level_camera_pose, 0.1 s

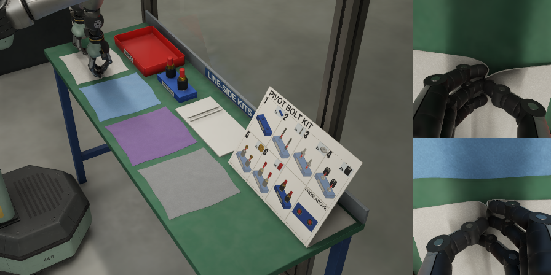R -437 1206 1875, 0 100 1, -87 0 -50, 0, tips 0 -1 140, 23 17 144, 0 14 146, -23 -9 142. L -530 1206 2037, 0 100 0, 85 0 52, 0, tips 0 10 141, 23 -4 142, 0 -1 147, -23 2 142. Base. Camera 1224, 0 64 77, 100 0 0
R391801719500600501413500450000t500500500i500500500m500500500r500500500 L368801759500600500585500552000t500500500i500500500m500500500r500500500 B500500500

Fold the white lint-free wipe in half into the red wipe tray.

R391802719500600500413500450000t500510495i500498500m500488496r500499500 L367802759499600500585501552000t500489495m500512494
